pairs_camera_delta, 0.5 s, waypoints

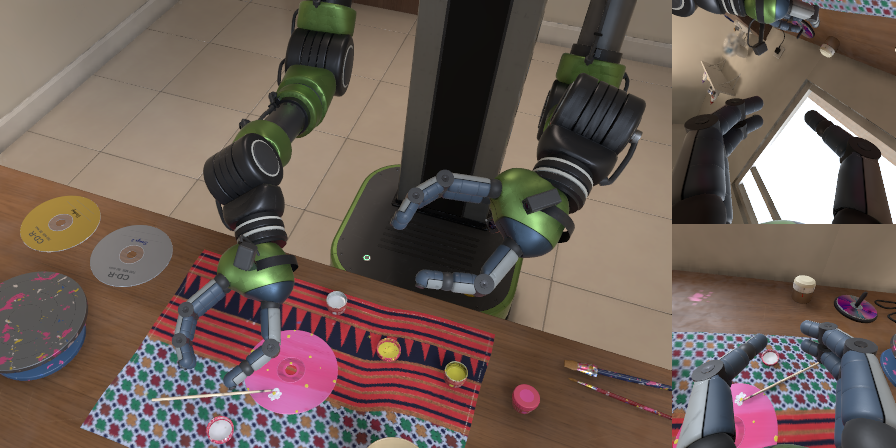R -138 156 678, -40 87 -30, -92 -39 8, 36, tips 0 -27 145, 12 26 147, -12 26 147. L 81 22 593, -95 30 -13, 32 93 -21, 45, tips 0 32 145, 12 -31 147, -12 -31 147. Camera 702, 1 -68 -73

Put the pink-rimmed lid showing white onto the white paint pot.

R: position x=+4 y=+63 z=+25 rotation rx=+0.1 ry=+0.0 rz=-0.1 grip=+1 thumb thumb_x=+0 thumb_y=+0 thumb_z=+0 index index_x=+0 index_y=+0 index_z=-1 middle middle_x=+0 middle_y=+0 middle_z=-1 | L: position x=+0 y=+0 z=+0 rotation rx=+0.0 ry=+0.1 rz=+0.0 grip=-1 thumb thumb_x=+0 thumb_y=+0 thumb_z=+0 index index_x=+0 index_y=+0 index_z=+0 middle middle_x=+0 middle_y=+0 middle_z=+0
